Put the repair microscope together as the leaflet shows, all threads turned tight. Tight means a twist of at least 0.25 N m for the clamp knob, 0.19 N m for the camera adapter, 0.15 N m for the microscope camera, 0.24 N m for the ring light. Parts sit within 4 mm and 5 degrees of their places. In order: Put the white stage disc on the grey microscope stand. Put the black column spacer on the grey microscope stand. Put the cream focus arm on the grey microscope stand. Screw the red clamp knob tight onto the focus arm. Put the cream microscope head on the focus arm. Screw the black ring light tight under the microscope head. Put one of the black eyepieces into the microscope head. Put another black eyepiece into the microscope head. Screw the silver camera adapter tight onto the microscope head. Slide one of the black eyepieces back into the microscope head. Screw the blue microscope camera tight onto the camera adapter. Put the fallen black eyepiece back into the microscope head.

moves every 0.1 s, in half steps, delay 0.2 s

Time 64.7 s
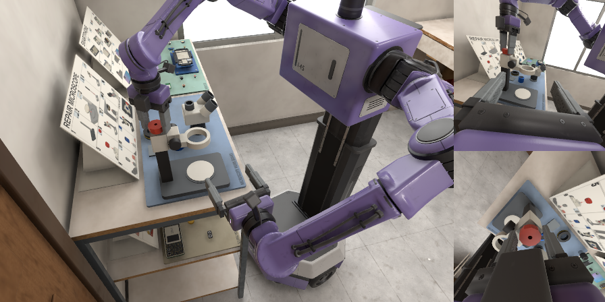C545 R450638410500600500401500511054e489565482 L499639369458500591591500542094e585586335

R500498500500336500500
R500498500500336500500
R500500500500336500500e477538518
R500500500500336500500
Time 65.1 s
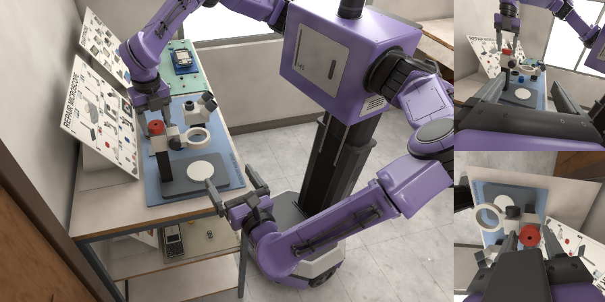C545 R450638410500600500421500439054e486569485 L499639369458500591591500542094e585586335

R500500500500336500500
R498500502500336500500
R500500500500336500500e483540513
R500500502500336500500
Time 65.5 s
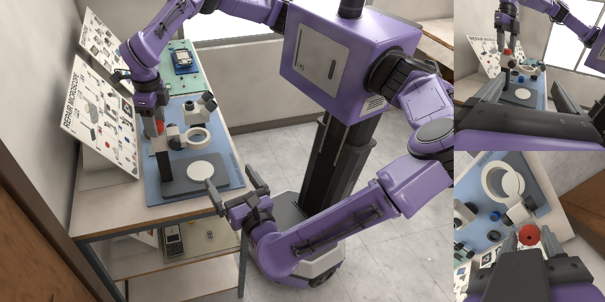C545 R450638410500600501508501400054e482576487 L499639369458500591591500542094e585586335

R500500500498336500500
R500500500498336500500
R500500500500340500500e490540505
R500500500500364500500
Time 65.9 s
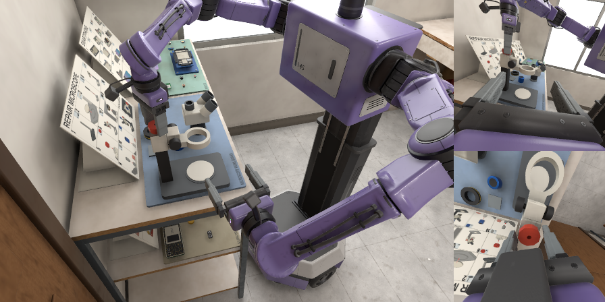C545 R450638410500600500582500442054e479581489 L499639369458500591591500542094e585586335

R500500500500392500500
R500500500500414500500e492538497
R502500498500426500500e492578495
R502500500500436500500e495612486 Le498500500
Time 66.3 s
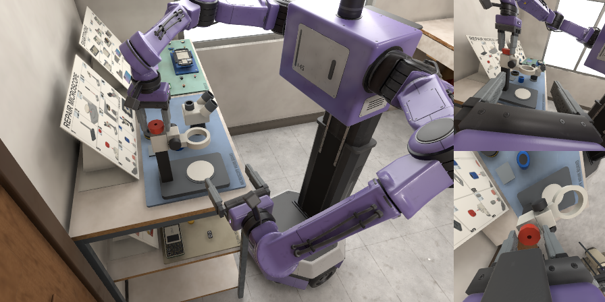C545 R450638410500600500599500510054e478587489 L499639369458500591591500542094e586586335

R498502502500458500500
hold
Re502526494
hold
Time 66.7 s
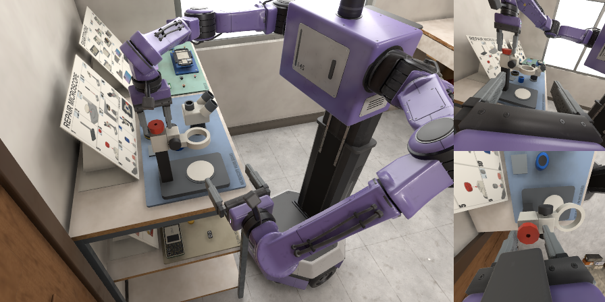C545 R450638410500600500591500541054e478600488 L499639369458500591591500542094e585586335

hold
hold
hold
R500500500500500500481
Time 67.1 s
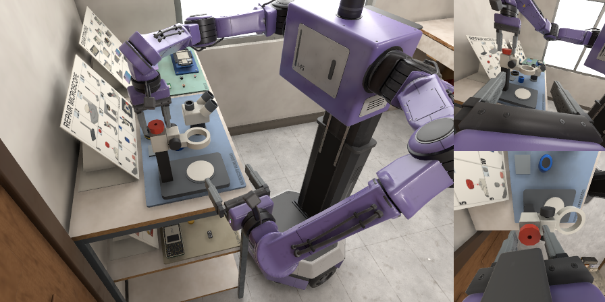C545 R450638410500600500590500543054e478601487 L499639369458500591591500542094e586586335

hold
hold
hold
R500498502500514500500
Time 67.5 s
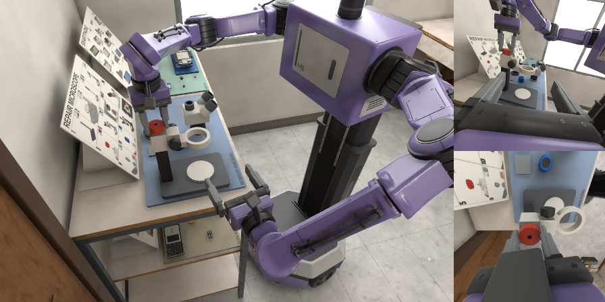C545 R450638410500600500590500543043e478602487 L499639369458500591591500542094e586586335

R500498502500556500491
R500498502500604500500e497478508
R500498502500638500500
R500498502500654500500e498466504
R500498502500658500500
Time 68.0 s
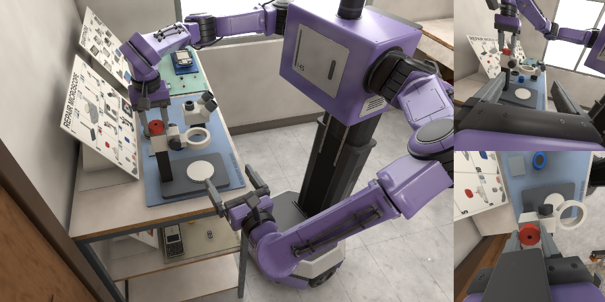C545 R450638410500600500599500513043e478599488 L499639369458500591591500542094e586586335

R500498502500662500500e500464502
R502498500500662500500
R502498500500662500500e502468500
R502498500500662500500
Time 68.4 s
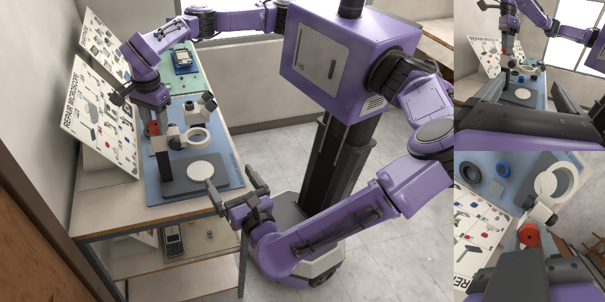C545 R450638410500600500575500434043e478593489 L499639369458500591591500542094e585586335

R502498500500662500500
R502498500500662500500e506462500
R502498500500662500500
R502498500500662500500e508466499
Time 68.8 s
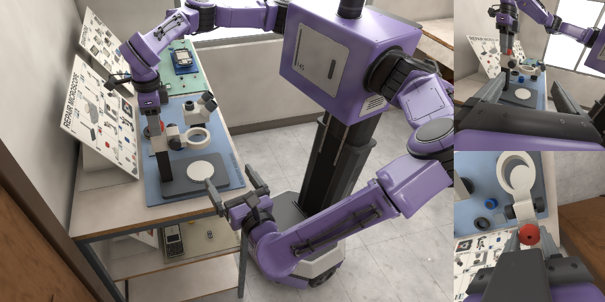C545 R450638410500600500510500400043e478589489 L499639369458500591591500542094e585586335

R502498500500662500500
R502498498500662500500e510466495
R502498498500662500500
R502498498500662500500
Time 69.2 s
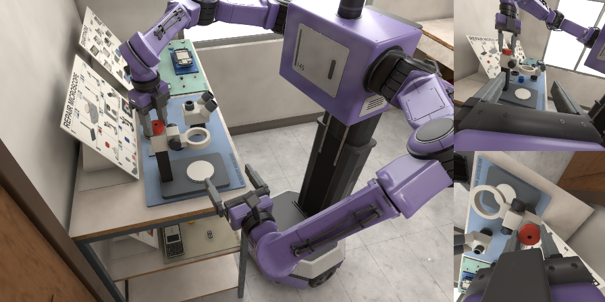C545 R450638410500600500423500436043e480582489 L499639369458500591591500542094e585586335

R502498498500662500500e515464491
R500498498500662500500
R500498498500662500500e517466489
R500498498500662500500
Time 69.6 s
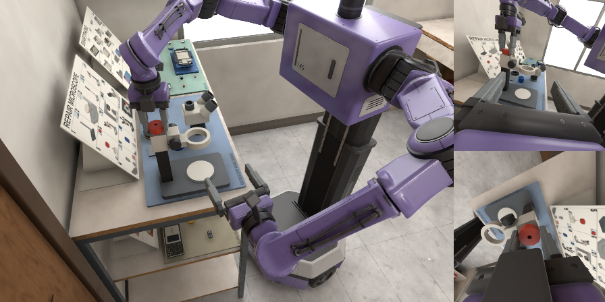C545 R450638410500600500401500517043e482576488 L499639369458500591591500542094e585586335

R500500498500662500500e519466487
R500500498500662500500
R500500498500662500500e521468483
R500500498500662500500
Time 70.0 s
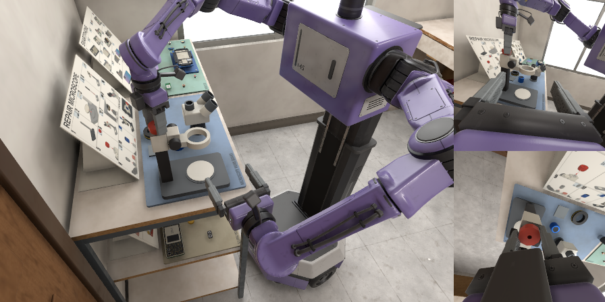C545 R450638410500600500449500586043e485570486 L499639369458500591591500542094e586586335

R498500500500662500500e525470482
R498500500500662500500
R498500500500662500500e528472478
R500500500500662500500
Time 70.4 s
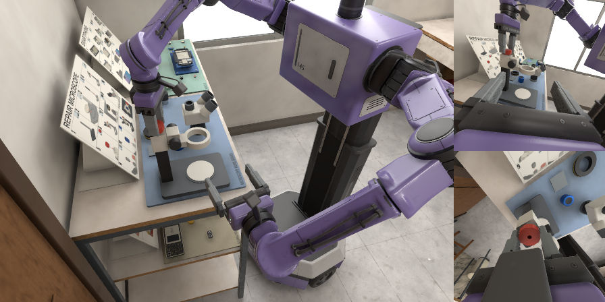C545 R450638410500600500532500595043e489565483 L499639369458500591591500542094e586586335

R500500500500658500500
R500500500500644500500e545470461
R500500500500628500500e556470450
R500500502500606500500e568474438
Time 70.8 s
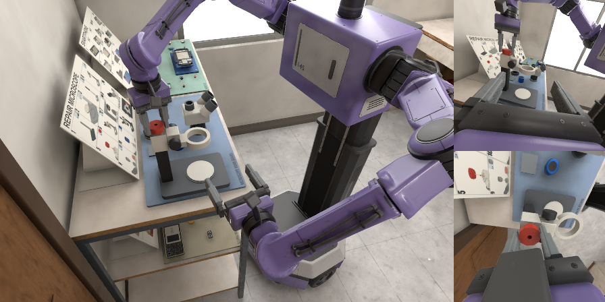C545 R450638410500600500593500538043e494561478 L499639369458500591591500542094e585586335

R500500502500572500500
hold
hold
hold
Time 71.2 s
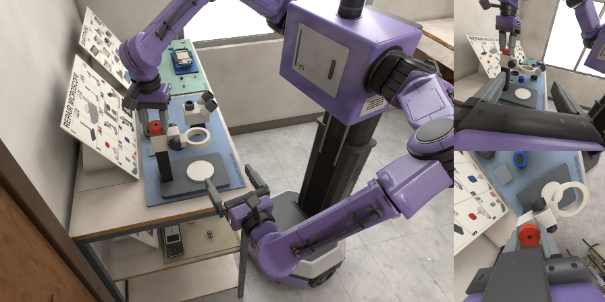C545 R450638410500600499599500484043e502557471 L499639369458500591591500542094e585586335

hold
hold
R502498502500452500511
R502498502500404500500
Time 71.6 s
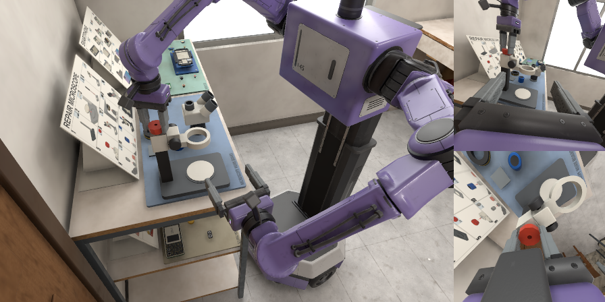C545 R450638410500600499598500481043e503557471 L499639369458500591591500542094e586586335

R500498500500364500500
R500500500500348500500
R498500500500342500500
R500500500500338500500
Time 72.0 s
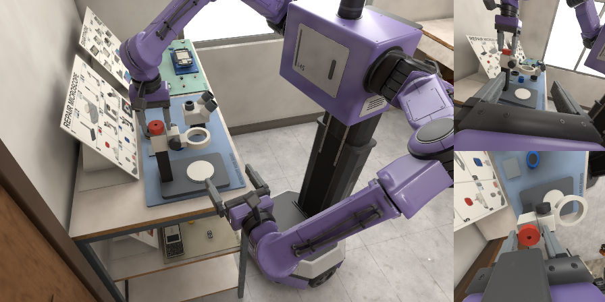C545 R450638410500600499593500538054e500558474 L499639369458500591591500542094e586586335

R500500500500338500500
R500498500500338500500e466520528
R500500500500338500500
R500500502500338500500
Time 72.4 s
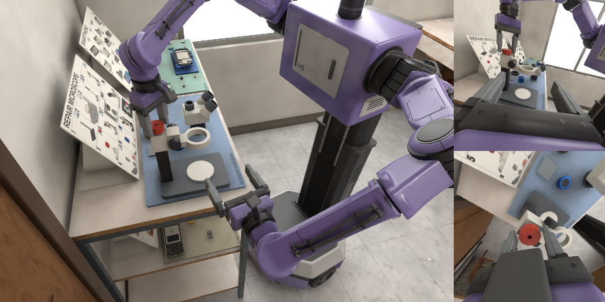C545 R450638410500600500542500591054e496560476 L499639369458500591591500542094e586586335

R500500500500338500500e468528526
R500500500500340500500
R500500500500340500500
R498500502500340500500e470532522
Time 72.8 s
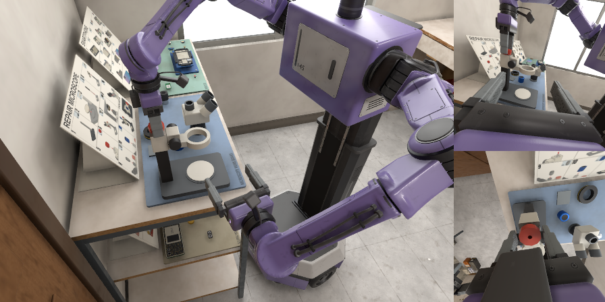C545 R450638410500600500448500586054e490564482 L499639369458500591591500542094e586586335

R500500500500338500500
R500500502500338500500
R500500500500338500500e477536518
R500500500500338500500
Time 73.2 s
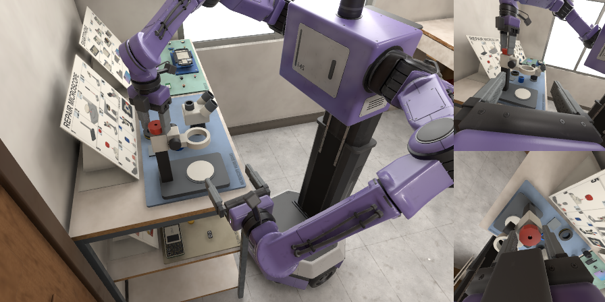C545 R450638410500600500404500527054e487568484 L499639369458500591591500542094e586586335

R500500500500338500500
R498500500500338500500e481538515
R500500502500338500500
R500500500500338500500
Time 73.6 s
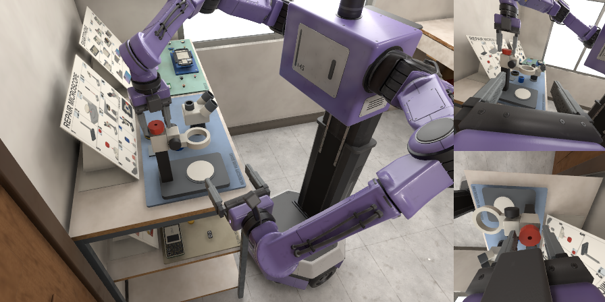C545 R450638410500600500424500435054e482575487 L499639369458500591591500542094e586586335

R500500502500340500500e485538511
R500500500500340500500
R500500500500338500500
R500498500500338500500e489540509
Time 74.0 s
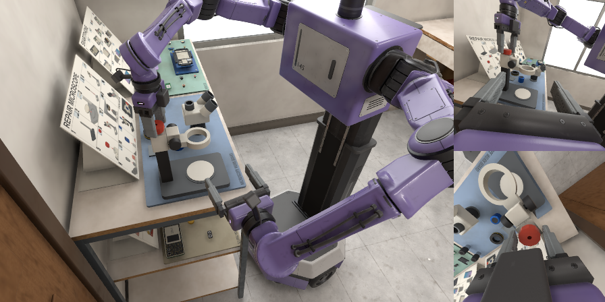C545 R450638410500600500500500400054e480580488 L499639369458500591591500542094e585586335

R500500500500338500500
R500500500500338500500
R500500500500338500500e492542499
R500500500500344500500
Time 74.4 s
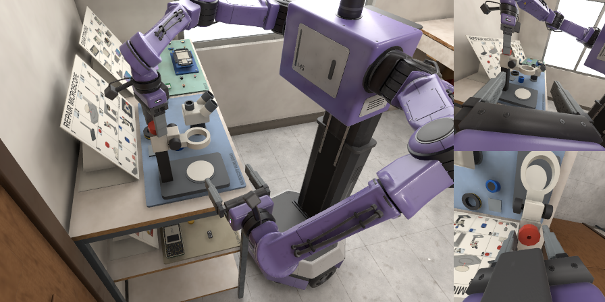C545 R450638410500600500576500435054e478586489 L499639369458500591591500542094e586586335

R500500500500366500500
R500500502500394500500
R500500502500414500500
R502500500500426500500e498544496
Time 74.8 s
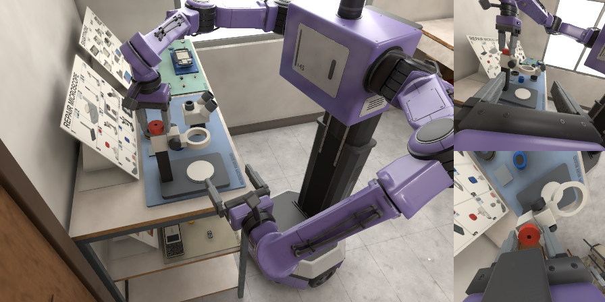C545 R450638410500600500600500505054e478591489 L499639369458500591591500542094e586586335

R500500500500438500500e503576486 Le500500500
R500500500500458500500
hold
hold
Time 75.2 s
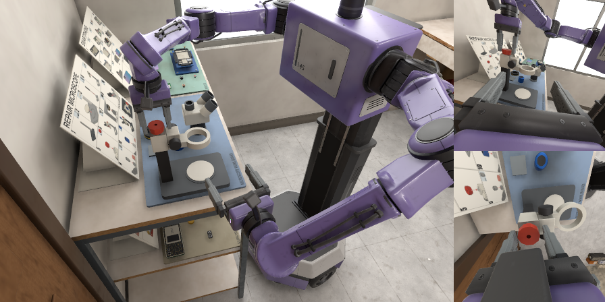C545 R450638410500600500592500540054e478599488 L499639369458500591591500542094e585586335

R500500502
hold
hold
R500500500500500500481
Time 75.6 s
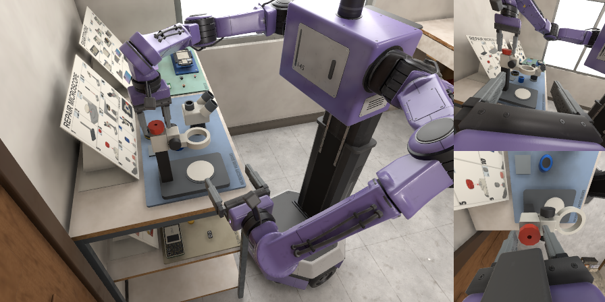C545 R450638410500600500590500543054e478601488 L499639369458500591591500542094e585586335

hold
R500500500
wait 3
R500500500500518500500
R500500500500562498492e500490502
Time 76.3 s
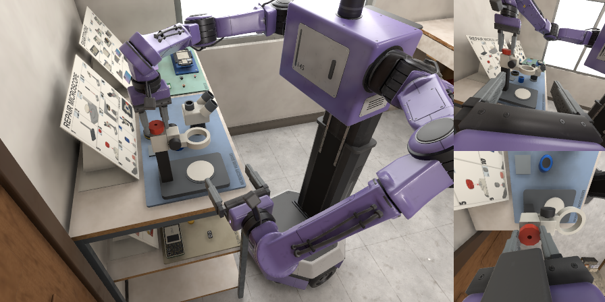C545 R450638410500600500590500543042e478601487 L499639369458500591591500542094e585586335

R500500500500608498500
R500500500500640500500e498472504
R500500500500654500500
R500500500500660500500e500470506
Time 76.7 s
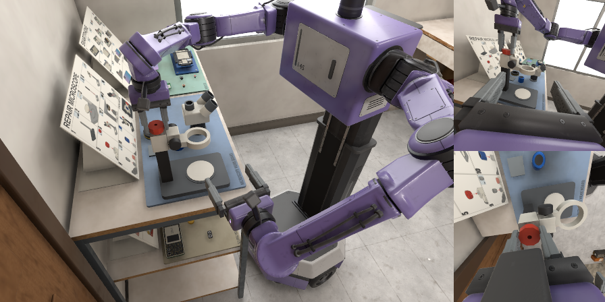C545 R450638410500600500599500511042e478599488 L499639369458500591591500542094e585586335

R500500500500662500500
R500500500500662500500
R500500500498662500500e501466508
R502500500498662500500
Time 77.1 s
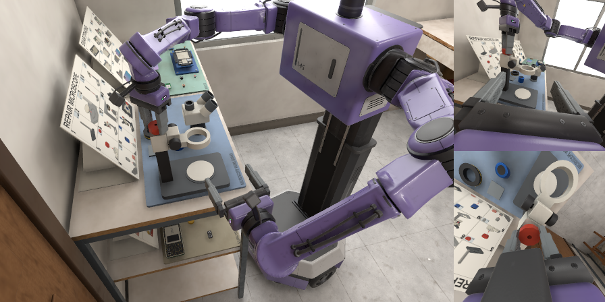C545 R450638410500600500574500433042e478593489 L499639369458500591591500542094e585586335

R502500500500662500500e504468500
R502500500500662500500
R502500500500662500500e506468498
R502500500500662500500
